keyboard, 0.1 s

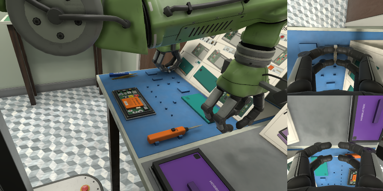R 201 266 324, 0 100 0, -92 0 -40, 14, tips 19 -15 131, 18 15 131, -18 14 130, -18 -15 130. L 121 335 765, 8 100 4, 92 -9 39, 3, tips 18 10 130, 18 -9 130, -18 -9 131, -18 10 131. Base. Camera 350, 3 53 85, 100 -6 0

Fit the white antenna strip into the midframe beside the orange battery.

L> a9 r1 s22 x3 index 0 0 -1 middle 0 1 0 ring 0 -1 -1
